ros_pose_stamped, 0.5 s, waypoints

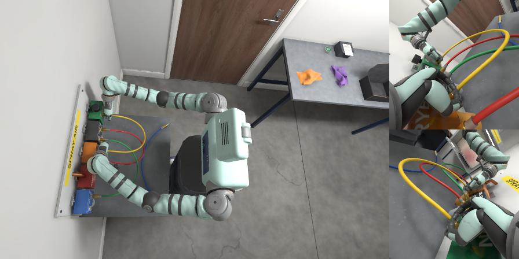R 565 -244 143, 14 5 -99, 1 100 5, 0, tips 16 29 90, 16 46 92, 6 38 53. L 566 -49 144, 14 -5 -99, 1 100 -5, 1, tips 15 -29 90, 16 -46 92, 6 -38 53. Base. Camera 335 251 1391, -18 -33 -93, -98 1 19
right_pose: {position: {x: 0.5650, y: -0.2445, z: 0.1430}, orientation: {x: 0.006, y: 0.997, z: 0.027, w: 0.070}}
right_gripper: {position: 0.0004}
right_thumb: {thumb_x: 0.0159, thumb_y: 0.0288, thumb_z: 0.0901}
right_index: {index_x: 0.0158, index_y: 0.0460, index_z: 0.0923}
right_middle: {middle_x: 0.0057, middle_y: 0.0376, middle_z: 0.0527}
left_pose: {position: {x: 0.5657, y: -0.0492, z: 0.1436}, orientation: {x: 0.002, y: 0.997, z: -0.025, w: 0.068}}
left_gripper: {position: 0.0005}
left_thumb: {thumb_x: 0.0155, thumb_y: -0.0290, thumb_z: 0.0899}
left_index: {index_x: 0.0155, index_y: -0.0462, index_z: 0.0923}
left_middle: {middle_x: 0.0057, middle_y: -0.0381, middle_z: 0.0528}
base: {forward: 0.0000, left: 0.0000, turn_left: 0.000}

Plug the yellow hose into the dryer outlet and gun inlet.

right_pose: {position: {x: 0.5336, y: -0.2478, z: 0.1781}, orientation: {x: 0.070, y: 0.995, z: 0.023, w: 0.071}}
right_gripper: {position: 0.0071}
right_thumb: {thumb_x: 0.0151, thumb_y: 0.0229, thumb_z: 0.0904}
right_index: {index_x: 0.0147, index_y: 0.0535, index_z: 0.0924}
right_middle: {middle_x: 0.0057, middle_y: 0.0366, middle_z: 0.0557}
left_pose: {position: {x: 0.5334, y: -0.0169, z: 0.1817}, orientation: {x: -0.066, y: 0.995, z: -0.020, w: 0.069}}
left_gripper: {position: 0.0078}
left_thumb: {thumb_x: 0.0145, thumb_y: -0.0226, thumb_z: 0.0899}
left_index: {index_x: 0.0145, index_y: -0.0544, index_z: 0.0922}
left_middle: {middle_x: 0.0057, middle_y: -0.0371, middle_z: 0.0558}
base: {forward: 0.0005, left: 0.0000, turn_left: 0.000}
